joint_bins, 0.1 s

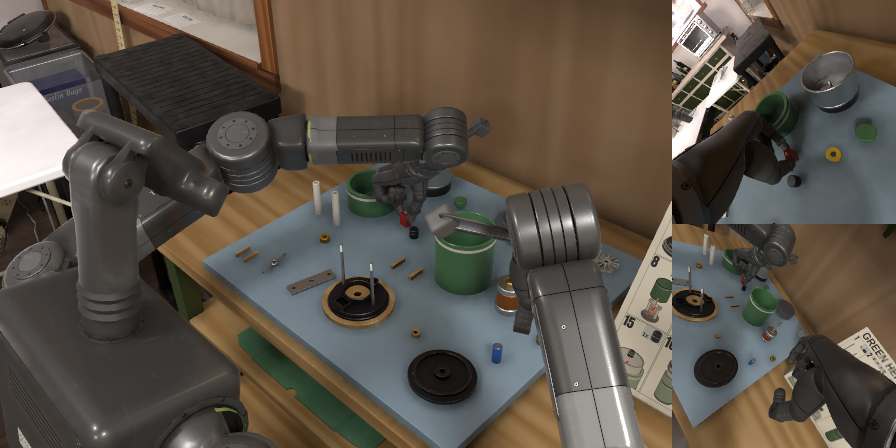R joints 109 66 -50 112 -82 96 -159, 449 -279 186, 0 0 -100, 88 48 0, 25, tips 17 19 106, 16 75 108, 6 44 74, -10 40 66, -21 39 59. L joints 118 -2 -105 46 83 -114 125, 638 91 48, 0 0 -100, -7 -100 0, 4, tips 15 -32 124, 16 -59 125, 7 -44 67, -9 -40 59, -21 -39 53. Torso joints 147. Base. Camera -84 -587 745, 52 62 -59, 74 -67 -6

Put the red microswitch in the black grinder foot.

128 128 128 128 128 128 128 67 128 128 128 128 128 128 128 128 128 128 128 128 128 128 128 130 126 129 124 128 125 127 0 128 128 128 128 128 128 128 128 127 127 127 127 128 128 127 128 128 128 128
